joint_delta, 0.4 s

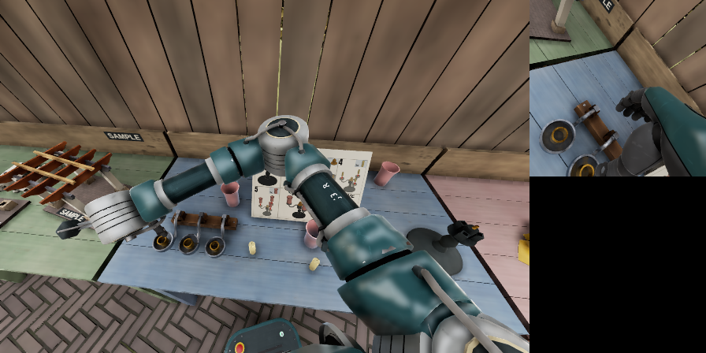R joints 90 -3 -98 102 -130 92 -77, 454 198 203, 5 -3 -100, 100 5 4, 80, tips 15 -1 124, 21 94 125, 4 95 125, -12 95 122, -28 96 107. Torso joints 761. Base. Camera 131 -20 661, 66 -17 -74, -25 -97 0

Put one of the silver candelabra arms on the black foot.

R327421509366334499445499t500500500i500499500m500500500r500500500 T502 B500500500
